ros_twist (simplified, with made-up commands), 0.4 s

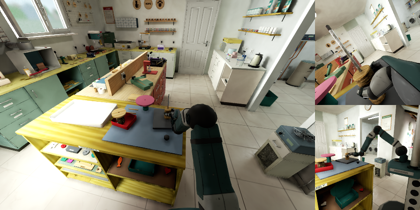R 763 88 939, 71 65 -27, 67 -74 0, 43, tips 15 17 124, 21 74 125, 4 76 126. Base. Head 0 36. Camera 27 173 1537, 81 0 -59, -1 -100 0

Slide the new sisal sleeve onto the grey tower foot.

twist: {linear: {x: 0.000, y: 0.000, z: 0.000}, angular: {x: 0.00, y: 0.00, z: 0.00}}
gripper: {position: 0.075}
thumb: {thumb_x: 0.000, thumb_y: -0.065, thumb_z: 0.003}
index: {index_x: 0.001, index_y: 0.057, index_z: 0.003}
middle: {middle_x: 0.000, middle_y: 0.049, middle_z: 0.001}
cmd_vel: {linear: {x: 0.000, y: 0.000}, angular: {z: 0.000}}
head: {pan: 0.00, tilt: 0.00}
